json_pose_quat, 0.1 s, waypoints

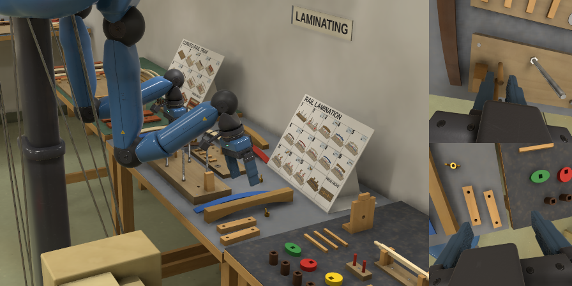R 338 -433 197, 21 -17 -96, -2 -98 17, 94. L 406 156 108, 1 0 -100, 0 -100 0, 22. Base. Camera -542 -1822 935, 46 81 -36, 87 -49 1
{"right": {"position": [0.338, -0.433, 0.197], "rotation": [0.087, 0.991, 0.001, 0.105], "gripper": 0.094}, "left": {"position": [0.406, 0.156, 0.108], "rotation": [0.001, 1.000, 0.001, 0.005], "gripper": 0.022}, "base": [0.000, 0.000, 0.000]}

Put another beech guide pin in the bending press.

{"right": {"position": [0.338, -0.434, 0.197], "rotation": [0.082, 0.991, 0.002, 0.105]}, "left": {"position": [0.413, 0.158, 0.133], "rotation": [0.000, 1.000, 0.000, 0.006]}}
